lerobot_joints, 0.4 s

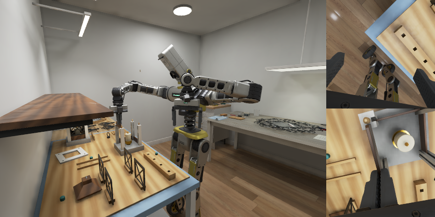R joints 105 28 -106 82 -75 83 -38, 507 -130 222, 0 0 -100, -100 0 0, 3. L joints 139 81 -121 121 -75 102 -106, 327 351 291, 0 0 -100, 56 -83 0, 110. Torso joints 484. Base. Camera 790 860 486, -54 -83 -17, -84 55 -1
{"right_j1.pos": 104.9, "right_j2.pos": 27.7, "right_j3.pos": -106.3, "right_j4.pos": 82.3, "right_j5.pos": -75.5, "right_j6.pos": 82.6, "right_j7.pos": -38.1, "right_grip.pos": 3, "left_j1.pos": 139.3, "left_j2.pos": 81.3, "left_j3.pos": -121.4, "left_j4.pos": 121.2, "left_j5.pos": -75.0, "left_j6.pos": 101.6, "left_j7.pos": -106.2, "left_grip.pos": 100, "t1.pos": 483.9, "forward.pos": 0.0, "left.pos": 0.0, "turn_left.pos": 0.0}

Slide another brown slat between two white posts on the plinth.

{"right_j1.pos": 102.6, "right_j2.pos": 27.7, "right_j3.pos": -107.2, "right_j4.pos": 82.7, "right_j5.pos": -77.2, "right_j6.pos": 80.2, "right_j7.pos": -37.6, "right_grip.pos": 0, "left_j1.pos": 139.3, "left_j2.pos": 81.3, "left_j3.pos": -121.4, "left_j4.pos": 121.1, "left_j5.pos": -75.0, "left_j6.pos": 101.6, "left_j7.pos": -106.2, "left_grip.pos": 100, "t1.pos": 483.9, "forward.pos": 0.0, "left.pos": 0.0, "turn_left.pos": 0.0}
